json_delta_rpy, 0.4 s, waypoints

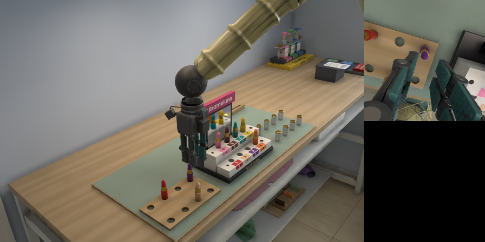R 679 36 970, 0 0 -100, 0 -100 0, 30. Base. Camera 82 685 1519, 63 -64 -44, -73 -68 -5

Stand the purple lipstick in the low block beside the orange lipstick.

{"arm": {"position": {"x": 0.6, "y": 4.2, "z": -62.6}}}
